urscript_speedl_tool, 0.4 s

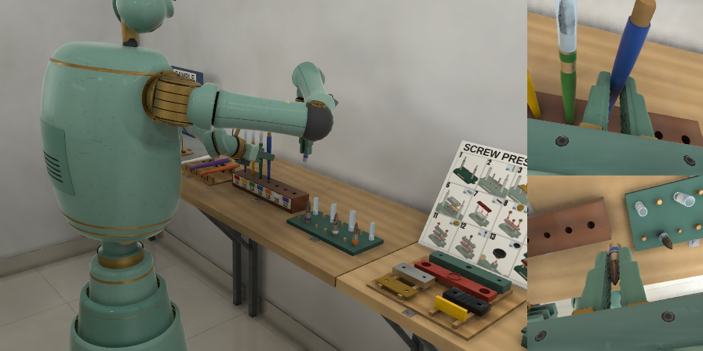R 128 446 1513, 0 100 0, 62 0 -78, 10. L 21 507 1643, 73 37 58, 62 0 -78, 12. Base. Camera 647, 0 33 94, 100 -1 0

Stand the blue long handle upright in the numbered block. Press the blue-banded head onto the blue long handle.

speedl(in_tool([0.000, 0.000, 0.000, 0.00, 0.00, 0.00]), a=5) # right
rq_move(254) # right
speedl(in_tool([-0.006, -0.002, 0.005, 0.00, 0.00, 0.00]), a=5) # left
rq_move(255) # left
set_base([0.000, 0.000, 0.000])
